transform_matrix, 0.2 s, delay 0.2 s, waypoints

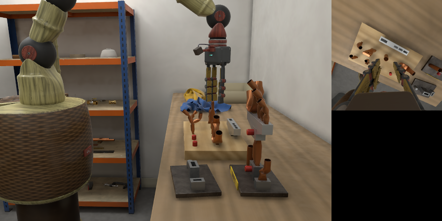R 689 78 174, 0 -1 -100, 61 -79 0, 42. Camera 690 -920 345, -18 96 -22, 98 18 -2
matrix: 0.792 0.611 -0.005 0.689 0.611 -0.792 -0.006 0.078 -0.007 0.002 -1.000 0.174; gripper: 0.042

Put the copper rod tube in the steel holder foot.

matrix: 0.799 0.601 -0.007 0.686 0.601 -0.799 -0.004 0.079 -0.008 -0.001 -1.000 0.129
